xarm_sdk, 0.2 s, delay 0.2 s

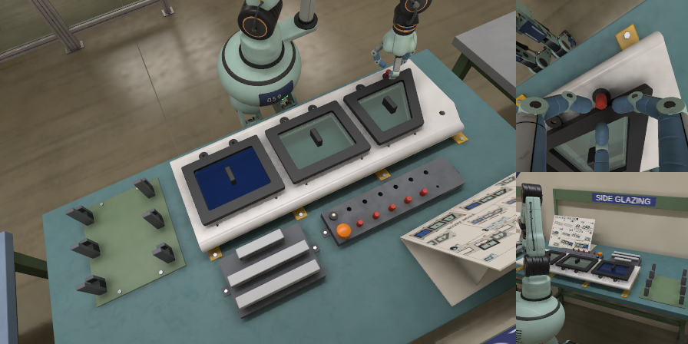R 268 300 90, 0 0 -100, 88 48 0, 32, tips 0 -23 132, 20 12 133, -23 13 132. Base. Camera 809 -329 866, -46 11 -88, 43 90 -11
arm.set_servo_cartesian([267.7, 300.5, 90.1, 179.8, 0.0, 118.5])
arm.set_gripper_position(191)
arm.move_thumb(0.0, -22.5, 132.3)
arm.move_index(19.6, 11.8, 132.6)
arm.move_middle(-22.8, 13.3, 132.1)
base.move(0.0, 0.0, 0.0)

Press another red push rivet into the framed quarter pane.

arm.set_servo_cartesian([331.5, 275.0, 113.9, 179.9, 0.0, 118.5])
arm.set_gripper_position(175)
arm.move_thumb(0.0, -22.4, 132.3)
arm.move_index(20.2, 11.5, 132.5)
arm.move_middle(-20.3, 11.9, 133.0)
